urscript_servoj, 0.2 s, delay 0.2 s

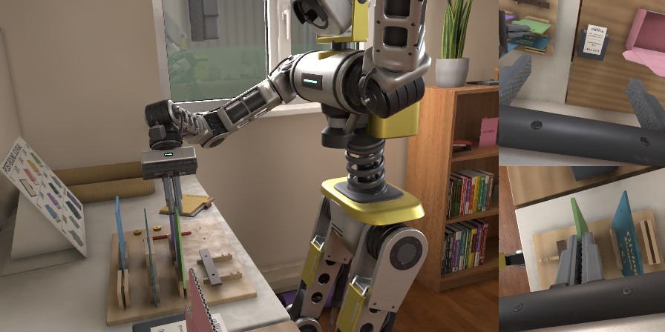R joints 59 11 -59 89 -107 79 -27, 446 94 196, -1 58 -82, 100 2 0, 4. L joints -22 141 50 83 -44 107 -148, 391 266 527, 0 0 -100, 0 100 0, 110. Torso joints 449. Base. Camera 494 909 504, -24 -93 -27, -97 26 -4
servoj([1.0309, 0.1944, -1.0345, 1.5456, -1.8681, 1.3704, -0.4652]) # right
rq_move(247) # right
servoj([-0.3915, 2.4563, 0.8688, 1.4503, -0.7727, 1.8599, -2.5798]) # left
rq_move(0) # left
set_torso([0.449])
set_base([0.000, 0.000, 0.0000])

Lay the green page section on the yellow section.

servoj([0.9445, 0.3043, -0.8087, 1.6792, -1.6786, 1.3432, -0.4034]) # right
rq_move(255) # right
servoj([-0.3912, 2.4577, 0.8693, 1.4492, -0.7720, 1.8607, -2.5794]) # left
set_base([0.000, 0.000, -0.0003])
